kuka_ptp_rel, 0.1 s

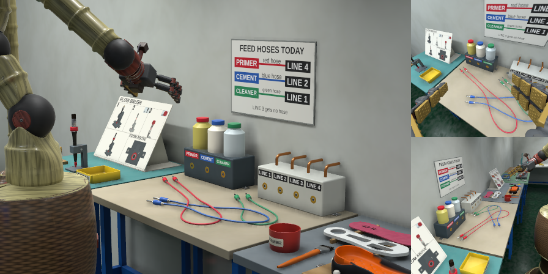R joints 24 -32 32 131 71 65 56, 400 97 386, 47 73 -49, 84 -54 -1, 132. Torso joints 218. Base. Camera 127 -1887 617, 20 96 -18, 98 -21 -1

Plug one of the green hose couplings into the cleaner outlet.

PTP_REL {A1 0.09, A2 -0.04, A3 -0.01, A4 -0.02, A5 -0.07, A6 0.08, A7 0.04}
SET_torso({t1 -9.2})
